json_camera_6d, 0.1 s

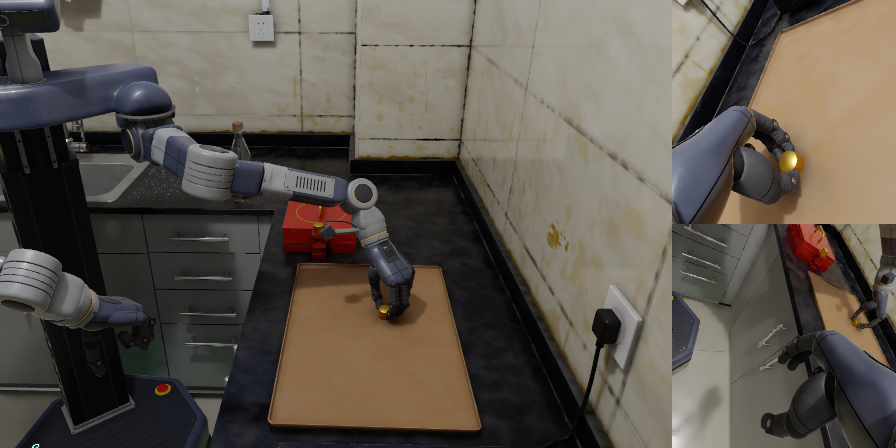R -352 213 897, -1 89 45, 54 -38 75, 63, tips 15 8 124, 24 85 125, 7 85 125, -10 40 66, -21 39 60. L 103 174 1128, 0 90 45, -63 -35 70, 18, tips 15 -29 124, 23 -64 125, 6 -60 125, -10 -40 65, -21 -40 58. Base. Camera 684, 0 -89 -45
{"right": {"position": [-0.352, 0.213, 0.897], "rotation": [-0.839, -0.250, 0.483, 0.544, -0.376, 0.750], "gripper": 0.063, "thumb": [0.015, 0.008, 0.124], "index": [0.024, 0.085, 0.125], "middle": [0.007, 0.085, 0.125], "ring": [-0.010, 0.040, 0.066], "little": [-0.021, 0.039, 0.060]}, "left": {"position": [0.103, 0.174, 1.128], "rotation": [-0.779, 0.276, -0.563, -0.628, -0.349, 0.696], "gripper": 0.018, "thumb": [0.015, -0.029, 0.124], "index": [0.023, -0.064, 0.125], "middle": [0.006, -0.060, 0.125], "ring": [-0.010, -0.040, 0.065], "little": [-0.021, -0.040, 0.058]}, "base": [0.000, 0.000, 0.000]}

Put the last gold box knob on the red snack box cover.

{"right": {"position": [-0.352, 0.213, 0.897], "rotation": [-0.839, -0.250, 0.483, 0.544, -0.376, 0.750], "gripper": 0.063, "thumb": [0.015, 0.008, 0.124], "index": [0.024, 0.085, 0.125], "middle": [0.007, 0.085, 0.125], "ring": [-0.010, 0.040, 0.066], "little": [-0.021, 0.039, 0.060]}, "left": {"position": [0.103, 0.174, 1.128], "rotation": [-0.779, 0.277, -0.563, -0.628, -0.349, 0.696], "gripper": 0.002, "thumb": [0.016, -0.042, 0.121], "index": [0.023, -0.058, 0.124], "middle": [0.006, -0.054, 0.123], "ring": [-0.010, -0.040, 0.062], "little": [-0.020, -0.040, 0.055]}, "base": [0.000, 0.000, 0.000]}
